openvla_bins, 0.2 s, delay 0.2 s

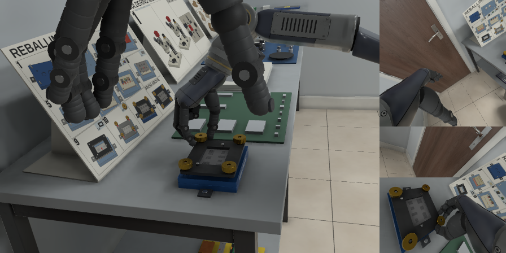R 21 18 786, 10 91 41, -94 22 -26, 23, tips 15 26 125, 24 67 126, 6 61 126, -10 40 66, -21 39 60. L -12 -21 262, 10 91 41, 95 3 -30, 96, tips 15 12 123, 21 -106 124, 4 -106 125, -13 -107 122, -28 -104 102. Base. Camera 390, -9 -91 -41

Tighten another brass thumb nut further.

129 128 129 133 185 153 0 132 149 114 126 116 122 127 117 122 128 127 126 128 128 126 128 128 128 128 128 128 255 128 128 128 128 128 128 128 128 128 128 128 128 128 128 128 128 128 128
